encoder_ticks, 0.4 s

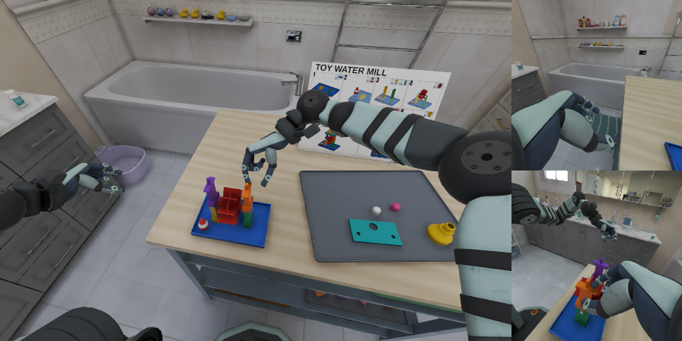R joints 117 4 46 67 -31 -72 -21, 427 80 176, -63 1 -78, 0 100 2, 13, tips 13 22 104, 13 57 105, 5 37 62, -9 34 55. L joints 131 120 86 134 71 3 -19, 379 409 152, 47 -57 -68, -77 -64 1, 30, tips 13 -10 104, 12 -69 105, 5 -36 62, -9 -34 55. Torso joints 667. Base. Head 12 48. Camera 131 19 548, 65 14 -75, 21 -98 0
3385,2099,2569,2815,1697,1233,1805,13,13,22,104,13,57,105,5,37,62,-9,34,55,3536,3414,3030,3568,2851,2077,1834,30,13,-10,104,12,-69,105,5,-36,62,-9,-34,55,667,0,0,2048,2183,2594

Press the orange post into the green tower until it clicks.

3379,2095,2567,2810,1697,1235,1802,13,13,22,104,13,57,105,5,37,62,-9,33,55,3536,3414,3030,3568,2851,2076,1834,31,13,-10,105,12,-68,105,5,-36,62,-9,-34,55,667,0,0,2048,2183,2594
